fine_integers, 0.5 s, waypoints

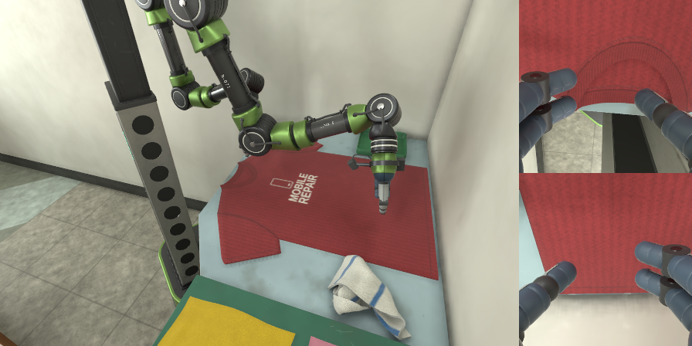R 362 -641 132, 10 -12 -99, 73 69 -1, 44, tips 0 -31 146, 12 30 147, -12 30 147. L 209 -171 109, 3 -3 -100, -77 -64 -1, 43, tips 0 31 145, 12 -30 146, -12 -30 146. Base. Camera -177 -997 676, 36 71 -60, 87 -49 -6
36225,-64109,13236,11852,27564,-1134,4382,0,-3092,14569,1151,2999,14654,-1151,3000,14654,20885,-17071,10892,28335,-13275,652,4340,0,3099,14514,1152,-2951,14649,-1151,-2951,14649,0,0,0

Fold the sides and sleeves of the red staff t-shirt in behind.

41714,-71627,7242,12026,27573,-952,4445,0,-3133,14495,1151,3044,14637,-1152,3044,14637,10023,-24396,5758,28401,-13025,508,4378,0,3125,14519,1151,-2973,14656,-1152,-2973,14656,1,-14,3
